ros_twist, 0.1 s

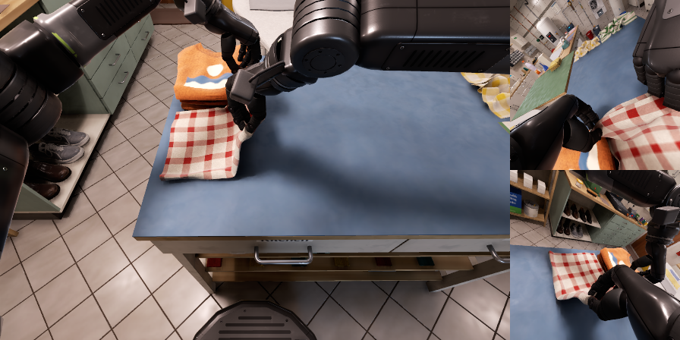R 448 10 990, 0 0 -100, 71 71 0, 0, tips 16 43 123, 21 57 125, 4 55 125, -13 51 122, -27 53 109. L 612 27 989, 0 0 -100, -30 96 0, 0, tips 16 -41 123, 21 -56 125, 4 -57 125, -13 -52 122, -28 -54 109. Base. Head 0 49. Camera 121 -1 1307, 58 0 -81, 0 -100 0

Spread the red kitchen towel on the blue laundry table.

right_twist: {linear: {x: -0.015, y: 0.082, z: 0.073}, angular: {x: 0.00, y: 0.00, z: 0.00}}
right_gripper: {position: 0.000}
right_thumb: {thumb_x: 0.000, thumb_y: 0.000, thumb_z: 0.000}
right_index: {index_x: 0.000, index_y: 0.000, index_z: 0.000}
right_middle: {middle_x: 0.000, middle_y: 0.000, middle_z: 0.000}
right_ring: {ring_x: 0.000, ring_y: 0.000, ring_z: 0.000}
right_little: {little_x: 0.000, little_y: 0.000, little_z: 0.000}
left_twist: {linear: {x: -0.016, y: 0.076, z: 0.074}, angular: {x: 0.00, y: -0.01, z: -0.04}}
left_gripper: {position: 0.001}
left_thumb: {thumb_x: 0.000, thumb_y: 0.000, thumb_z: 0.000}
left_index: {index_x: 0.000, index_y: 0.000, index_z: 0.000}
left_middle: {middle_x: 0.000, middle_y: 0.000, middle_z: 0.000}
left_ring: {ring_x: 0.000, ring_y: 0.000, ring_z: 0.000}
left_little: {little_x: 0.000, little_y: 0.000, little_z: 0.000}
cmd_vel: {linear: {x: 0.000, y: 0.000}, angular: {z: 0.00}}
head: {pan: 0.00, tilt: 0.00}
